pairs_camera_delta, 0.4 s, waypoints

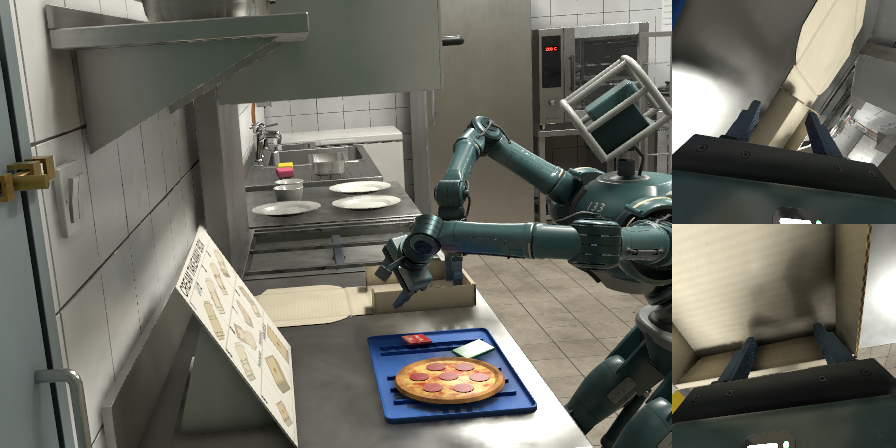R 278 133 1915, 7 97 21, -6 -21 98, 79. L 115 133 1699, -28 54 79, -42 -81 41, 64. Base. Camera 575, -7 -97 -21

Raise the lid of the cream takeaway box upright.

R: position x=+65 y=-6 z=+2 rotation rx=+0.0 ry=-0.3 rz=-0.2 | L: position x=-47 y=+18 z=+0 rotation rx=+8.3 ry=+13.4 rz=+15.7 grip=+6 | base forward=-1 left=+0 turn_left=+0.0
